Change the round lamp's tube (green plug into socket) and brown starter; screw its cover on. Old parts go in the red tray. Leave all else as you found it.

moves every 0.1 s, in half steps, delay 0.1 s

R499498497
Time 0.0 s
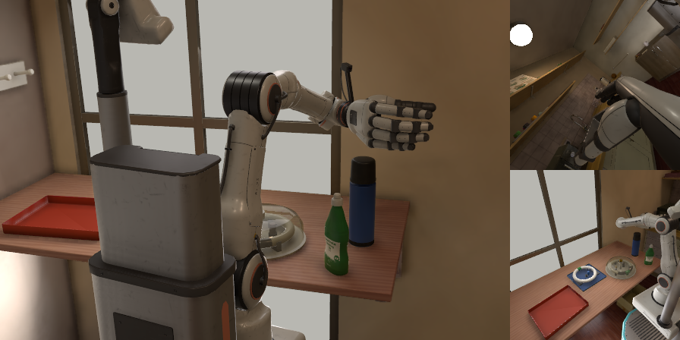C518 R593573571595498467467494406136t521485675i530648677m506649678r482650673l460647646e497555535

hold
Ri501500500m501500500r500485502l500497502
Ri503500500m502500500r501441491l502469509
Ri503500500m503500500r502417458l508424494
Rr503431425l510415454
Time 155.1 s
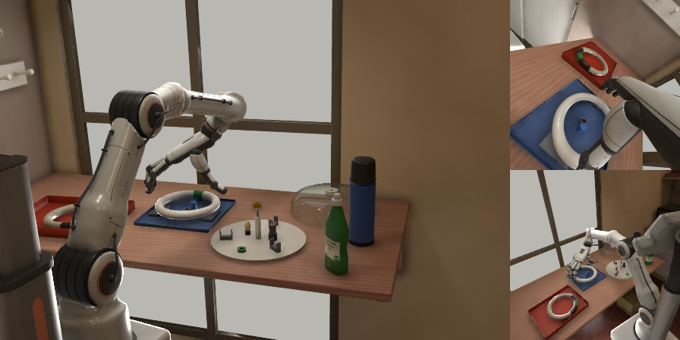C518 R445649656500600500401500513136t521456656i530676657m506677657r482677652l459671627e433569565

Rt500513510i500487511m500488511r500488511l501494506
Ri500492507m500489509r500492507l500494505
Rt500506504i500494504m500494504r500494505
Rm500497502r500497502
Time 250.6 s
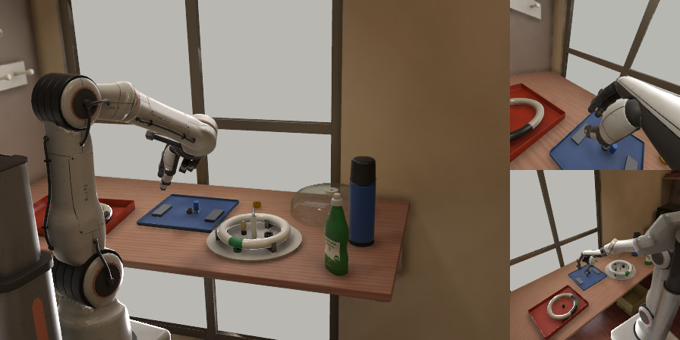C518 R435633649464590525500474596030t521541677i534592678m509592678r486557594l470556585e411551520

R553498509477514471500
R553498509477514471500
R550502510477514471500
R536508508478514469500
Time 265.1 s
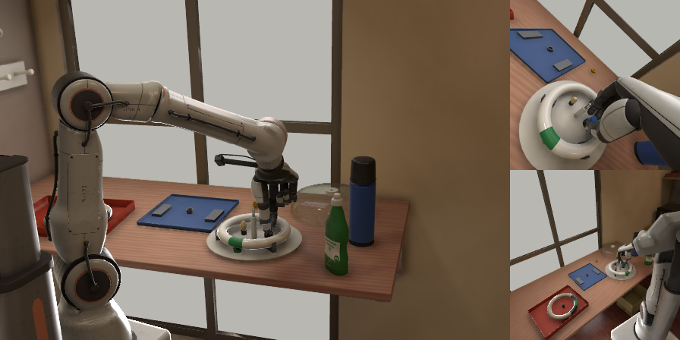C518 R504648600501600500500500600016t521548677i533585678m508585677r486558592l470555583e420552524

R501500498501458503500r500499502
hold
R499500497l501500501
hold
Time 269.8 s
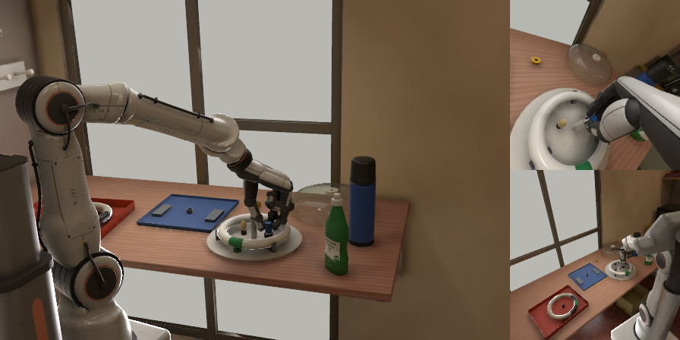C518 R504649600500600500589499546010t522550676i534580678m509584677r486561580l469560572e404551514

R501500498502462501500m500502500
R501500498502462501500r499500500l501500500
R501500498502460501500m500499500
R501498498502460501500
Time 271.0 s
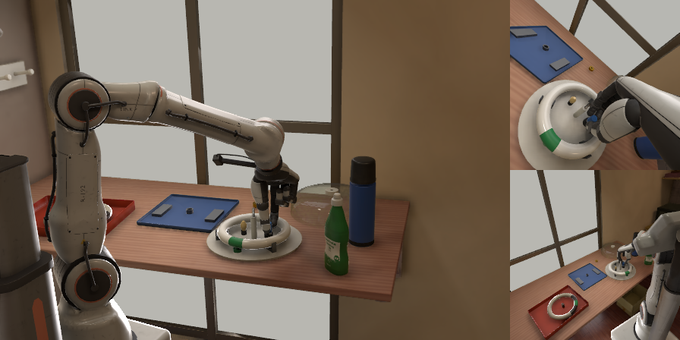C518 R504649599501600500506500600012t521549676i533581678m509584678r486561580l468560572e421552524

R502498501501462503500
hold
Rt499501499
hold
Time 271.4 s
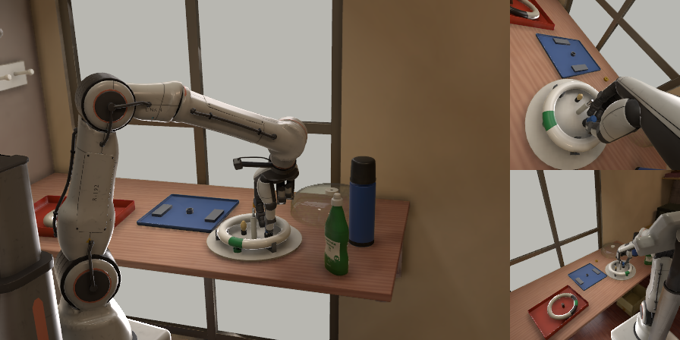C518 R505649599501600500482500598013t522549676i533581678m509584678r486561580l468560572e426553526

Ri501500500
Rt499502500
hold
R500498500500498500500
Ri499500500
hold
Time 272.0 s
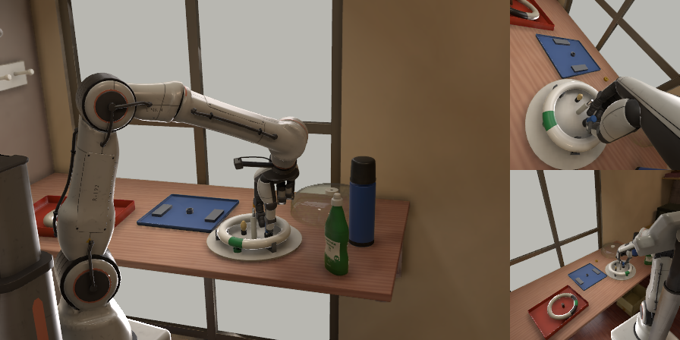C518 R505649599500600500481500598012t521549676i534581678m509584678r486561580l468560572e427553526

hold
R497498501500502500500t500499500i500501500m500496500r500496514l502496512
hold
R500500500m500496500r500498511
Rm500501500
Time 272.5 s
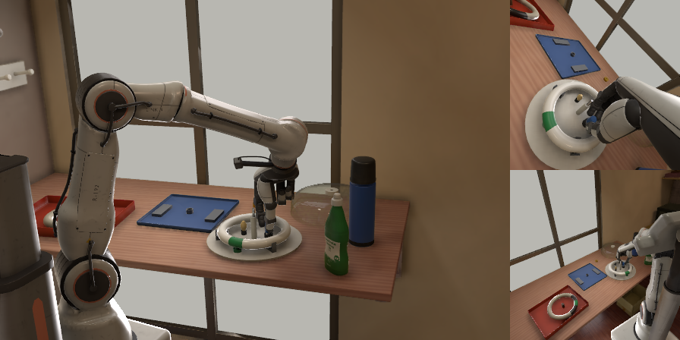C518 R505649600500600500482500598013t521548676i533582678m509581678r486557593l470556583e427553526

R499500497500502500500t501507499i500497500m500498499r500501499l500500499
R498498499500508500500t501509498i499496499m500497498r500500496l501500496
R498500499500536500500r500500496
R497500501500564500500t501509498i499496499m500495498r500500496l501501496
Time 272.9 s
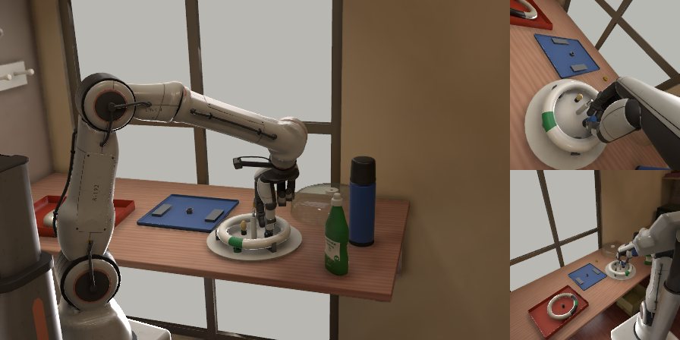C518 R505649600500600500488500599009t521550676i533580678m509581677r486557591l470556582e424553525

R496500500499570497500t501511497m500495498r500500496l501501496
R496500500499564497500t501512496i499495498m499494498r500501496
R496500498499558497500t501514496i499494498m499493498r500501496l500501497
R496502498499550497500t502516495i499493497m499492497r500501496l500501497
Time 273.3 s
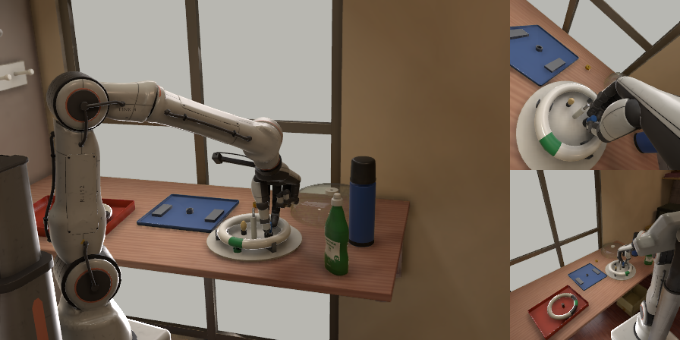C518 R505649600499600500536500593008t521551676i533580678m509581677r486557586l470557577e411551519

R498502499499544497500t502517494i499492497m500491496r500501496l500501497
R498502499499540497500r499501496l500501497
R497502501499540497500t501517494i498492497m500491496r499501497
R497502501499540497500r499502498l500501498
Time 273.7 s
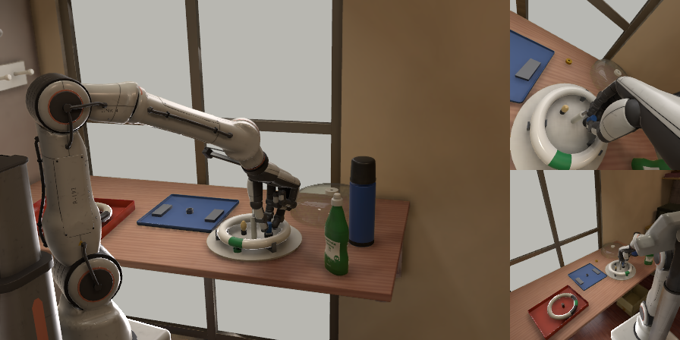C518 R504649600500600500565500576007t522552676i534580677m509580677r486558581l470558573e406551516

R498502499498540499500
R498502499498538499500
R498502499498538499500
R500502500498534499500
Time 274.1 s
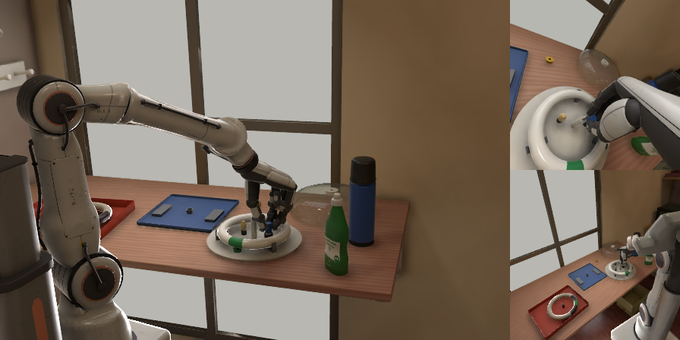C518 R504649600500600501584500554007t521552676i533580677m509580677r486560580l469559572e404551514

R500500500498518499500
hold
R500500500498500499500t501517495r500502499
Rt501511497i499495499m500494498
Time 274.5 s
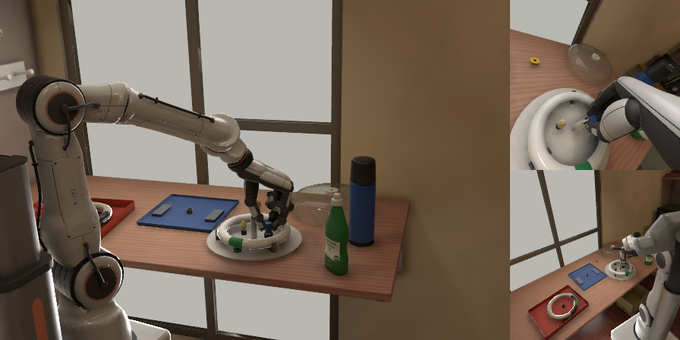C518 R504649600500600501590500544007t521552676i533580677m509580677r486560580l469559572e405551514

hold
Rt500508498i499496499m500496498
Rt500502499i500499499m500499499r500499500
Rt500500499i500501500m500501500
R499500497500498500500t500499500i500501500m500501500
R498500499500494500500t500499500i500502500m500502500
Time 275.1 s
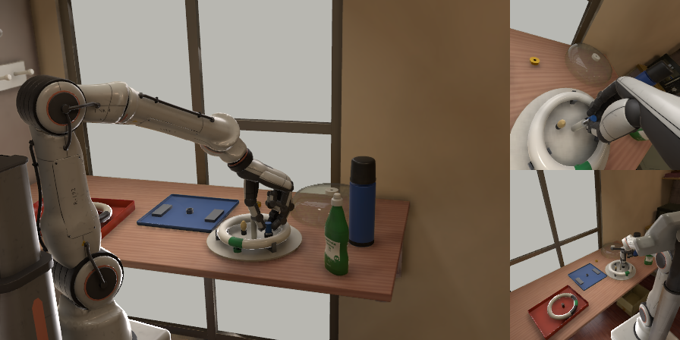C518 R504649600500600500590500544010t521550676i534581678m509581678r486560579l469559572e405551514

R498500499500480500500t500499500
R498500499502468501500
R500500500502462501500t500501500
R501500498502462501500t500501500
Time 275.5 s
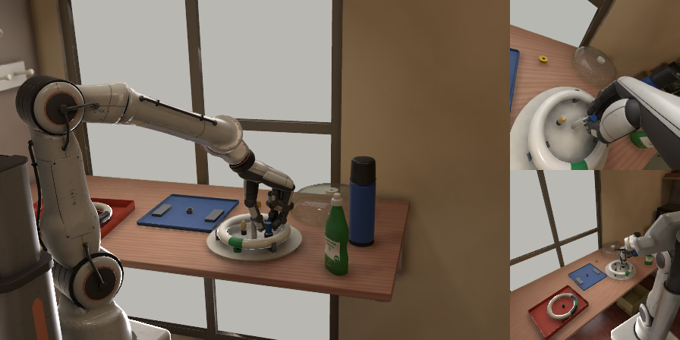C518 R504649600500600500581500558013t521549676i534583678m509583677r486560579l469559572e404551514

R501500498502460501500
R500498500502460501500
R500498500501460503500l499500500
R500498500501460503500
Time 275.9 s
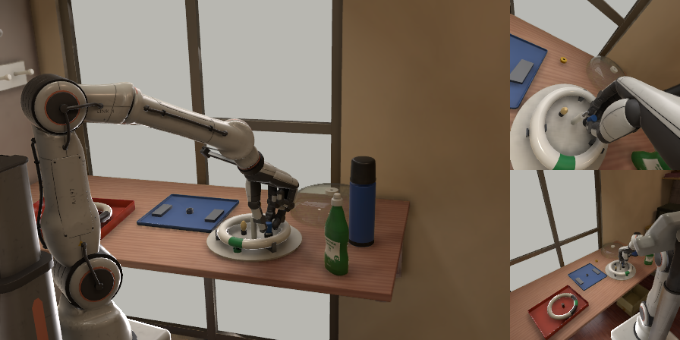C518 R504649600500600500560500580012t521549676i534583678m509583678r486560579l469559572e407551517

R500498500502456501500
R500498500502448501500
R501498498502440501500
R501498498502434501500
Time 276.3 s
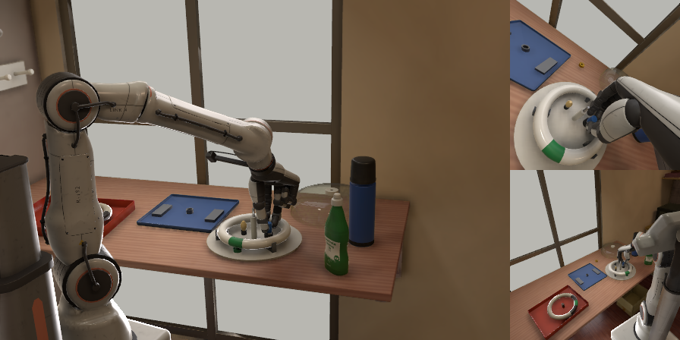C518 R504649600500600500528500596013t521549676i534583678m509583678r486560579l468559572e415551521

R503500499500426500500l501500500
R503500499499438502500
R503500499498468504500
R501500498499492502500
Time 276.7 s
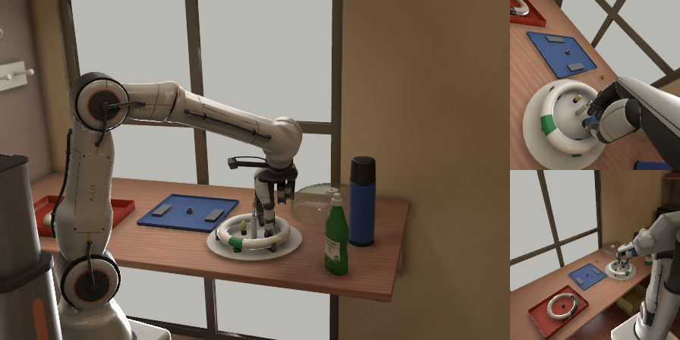C518 R505648600501600501482500598014t522548676i534583678m509583678r486560579l468559572e426553526

Rt499502499
hold
Rt499502499
Rt499499500i500498500m500498500r500497515l502496513
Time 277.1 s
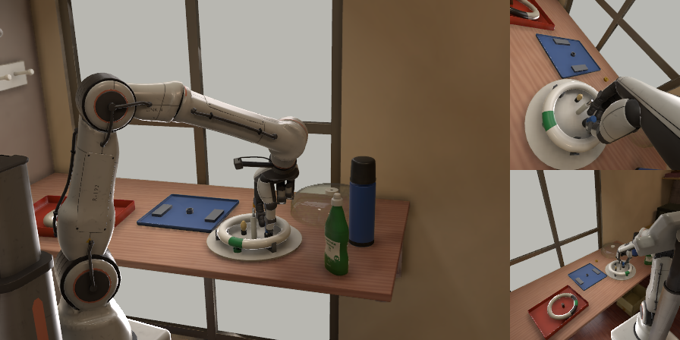C518 R505649600501600500481500598013t522549676i534583678m509583678r486560579l468559572e427553526

Rt500498501i500496500m500496500
Rt500498501m500496500
R498500499500502500500i500496500m500499500
Rt500503499i500499499m500498499r499500500
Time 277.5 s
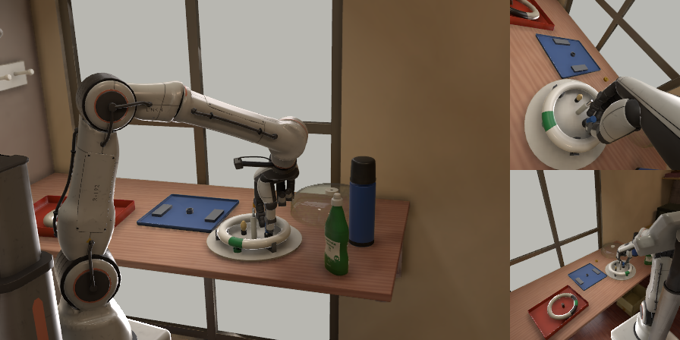C518 R505649600500600500482500598012t521547677i534579678m509581678r486557594l470555585e427553526

Rt501511497i499496498m499495498r500500496l500501497
R499500497500506500500t502518494i498493497m499492496l501500496
R498500499500536500500t502518494i498492497m499491496r500500496l501501496
R498500499500564500500t501517495r500500496l501501496
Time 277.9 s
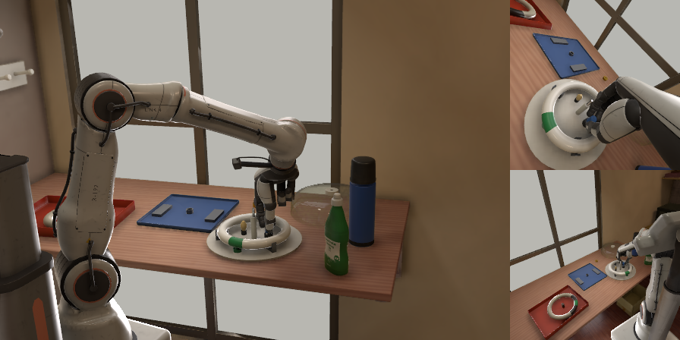C518 R505649600500600500493500600007t522550675i533578677m508579677r486557590l470556581e424553525

R496498498498570499500r500500496
R496500498499564497500r500501496l501501497
R496500498499558497500r500501496l500501497
R496500498499550497500
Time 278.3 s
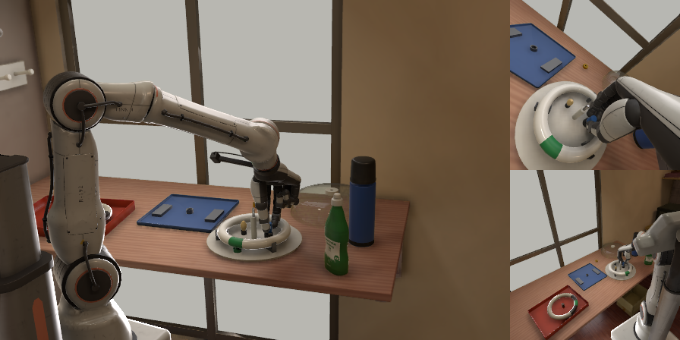C518 R505649600499600500541500591007t522551676i533579677m508580677r486558585l470557577e411551519

R496502498499544497500i498492497r500501496l500501497
R496502498499542497500
R498502499498540499500m500491496r500501497l500501497
R498502499498540499500
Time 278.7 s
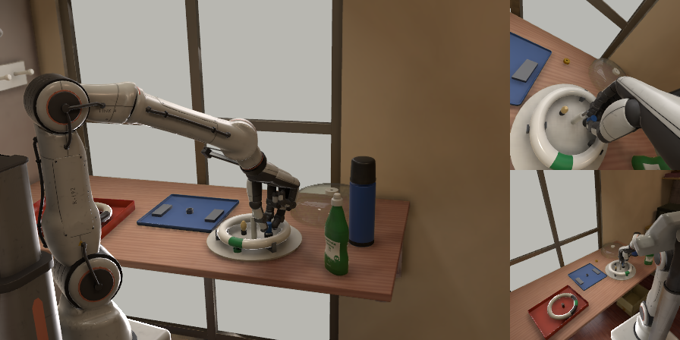C518 R504649600500600501568500574007t522551676i533579677m508580677r486559581l469558573e406551516

R498502499498540499500r499502498l500501499
R496502498498538499500
R496502498498538499500
R498502499498534499500
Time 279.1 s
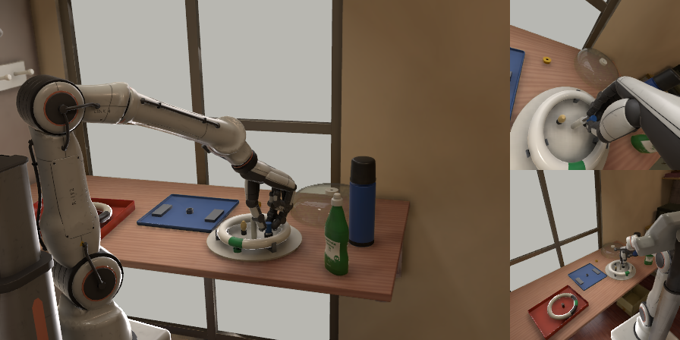C518 R504649600500600501586500551007t522551676i533579677m509580677r486560580l469559572e404551514

R498502499498518499500
R498502499498506499500
hold
Rt500515495r500501499
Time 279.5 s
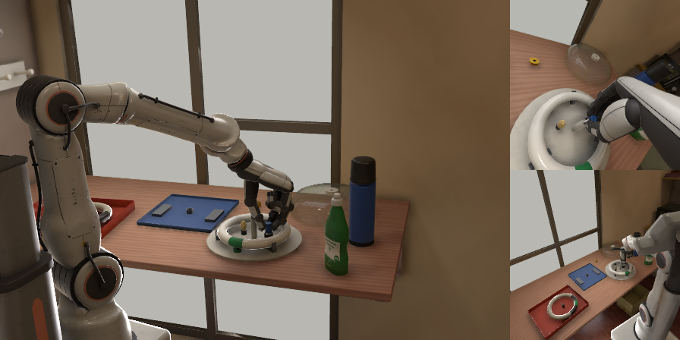C518 R504649600500600501590499543007t522551676i533579677m509580677r486560580l469559572e405551514

Rt500510497i499495498m500494497
Rt500502499i500499499m500499499r500500499
R499500497500498500500t500499500i500501500m500501500r500499500
Rt500499500i500501500m500501500
R498500499500494500500t500498500i500501500m500501500
R498500499499480502500m500501500
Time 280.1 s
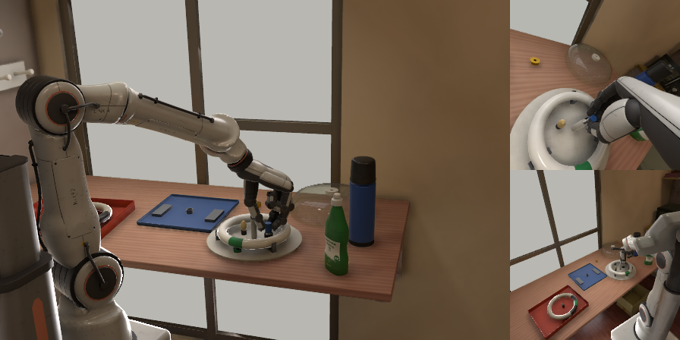C518 R504649600500600501590499544010t522550676i534581677m509582677r486560580l469560572e404551514

R498500499499466502500
R500500500500462500500t500501500i499500500
R500500500502462501500
R498500499502462501500
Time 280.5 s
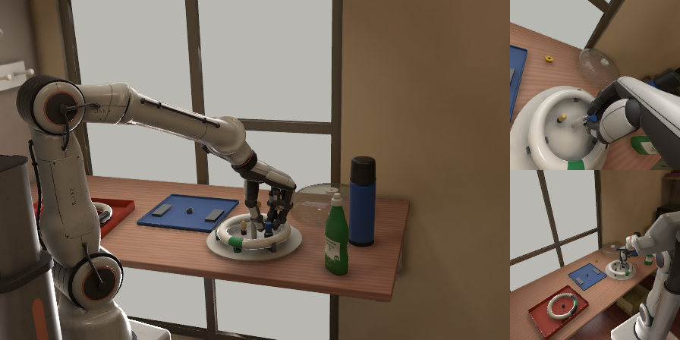C518 R504649600500600500576500565012t522549676i533582677m509583677r486560580l469560572e405551515

R498500499502460501500
R500500500502460501500
R500500500502460501500
R501498498502456501500
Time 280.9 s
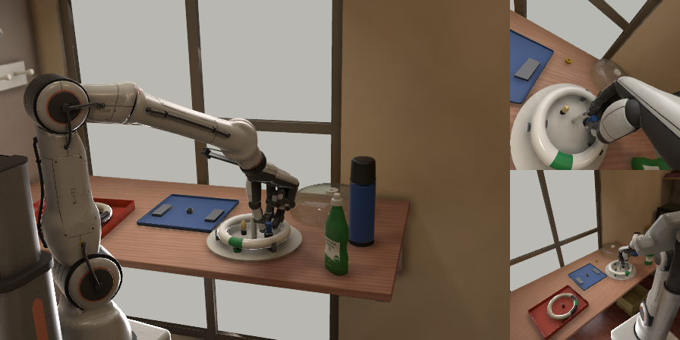C518 R504649600501600500554500584012t522549676i533582677m509583678r486560580l469560572e408551518

R501498498502446501500l499500500
R500498500501442503500t500501500
R500498500501434503500
R503498499499424502500
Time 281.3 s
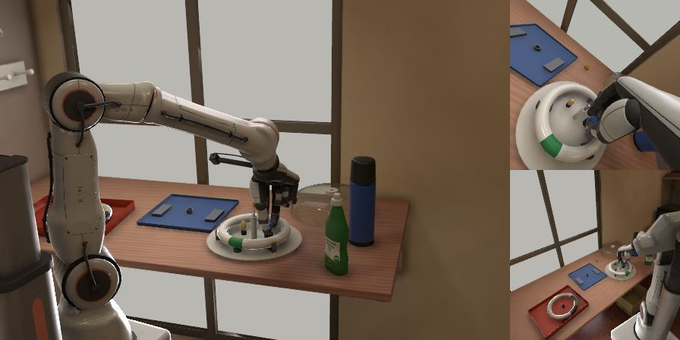C518 R504649600501600500517500599012t522549676i533582677m509583678r486560579l468559572e418552523

R503500497500438500500m500499499l501500500
R503500499501470503500
R501500498499492502500t499502499
Rt499503499m500500501
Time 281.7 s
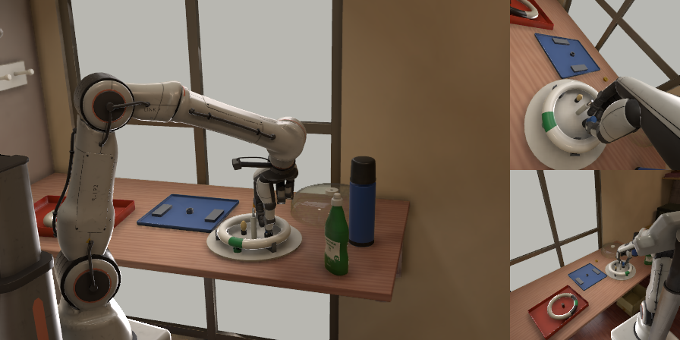C518 R505649600500600501481499598012t522548676i533582677m509582677r486560579l468560572e427553526

hold
hold
hold
Rt498499501i501500501m500497500r500497514l502496513
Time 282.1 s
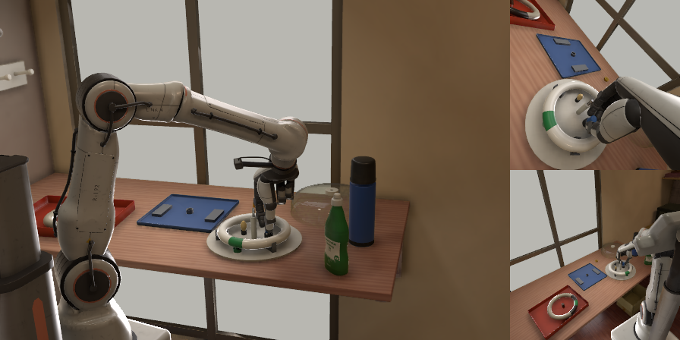C518 R505649600500600500481500598012t522549676i533582677m509582678r486560579l468560572e427553526

R500498500500502500500t499498501i501497501m500495500
Rm500500499
R498500499t500499500i500494500m500501500
R498500499500502500500i500494500
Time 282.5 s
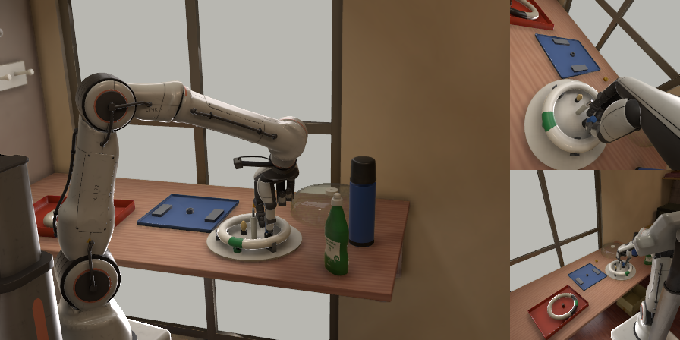C518 R505649600500600500482500598012t521547677i534579679m509582678r486557593l470555585e427553526

R498498499500508500500t500505499i499498499m500498500l500500499
R499500497500536500500t501511498i498496498m500495498r500501497l500500497
R497502497500564500500r500500496l501501496
R496500498501568498500t501509498i499495498r500500496l501501496
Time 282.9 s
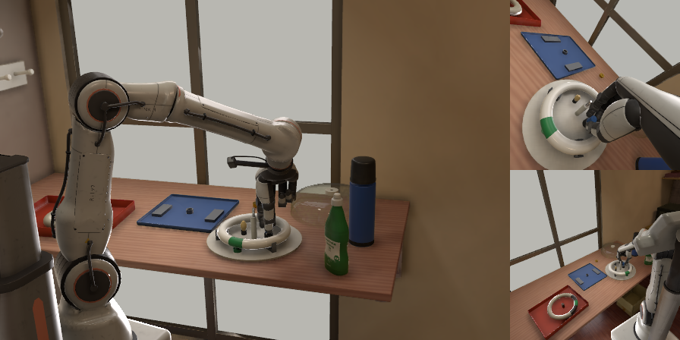C518 R505649600499600500507500600008t521550677i533578678m509581678r486557591l470556582e420552523

R497500501499562497500t501510497i499493497m499495497r500500496l501501496
R498500499499556497500t502513496i498492497m499493497r500500496l501501497
R496500498499550497500t502515495i498492497m499492497r500501496l501501497
R496502498499544497500t502517494i498491496m500491496r500501496l500501497
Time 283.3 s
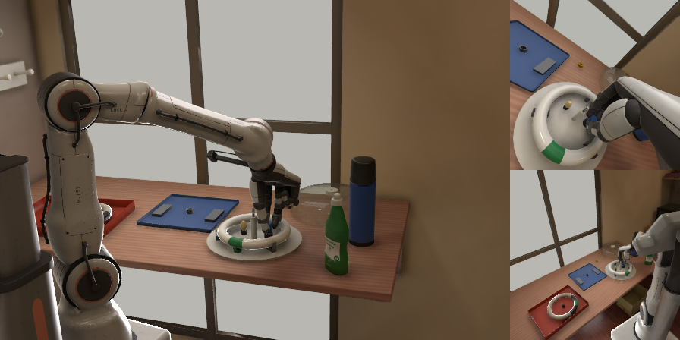C518 R504649600499600500548500588007t521551676i533578678m508581678r486557586l470557578e409551518

R498502499499542497500i498490496r500501496l500501497
R498500499499540497500r500501496l500501497
R498500499498538499500l500501497
R498502499498538499500r499502498
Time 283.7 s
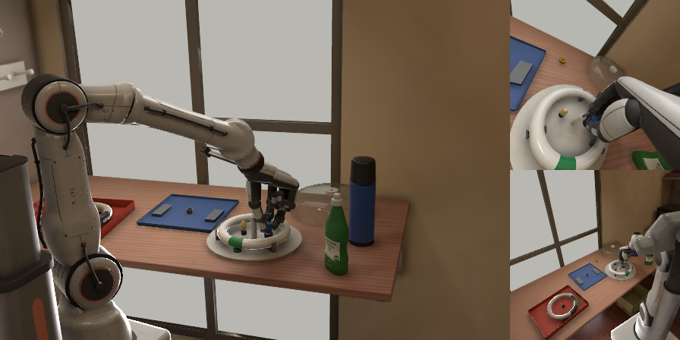C518 R504649600500600501572500569006t521551676i534577678m509581678r486559581l469559574e405551515

R498502499498540499500
R498500499498540499500
R498500499498534499500r500502499
R499500497498520499500
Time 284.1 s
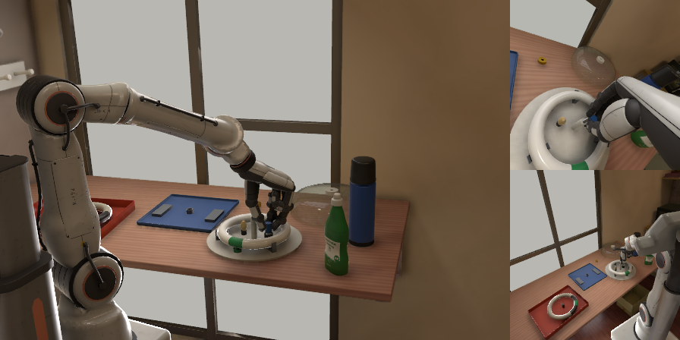C518 R504649600500600501589500546006t521551676i534577678m509581678r486560580l469559573e405551514

hold
hold
R499500497498500499500t502516495i498491497
Rt501508498i499496499m500496498
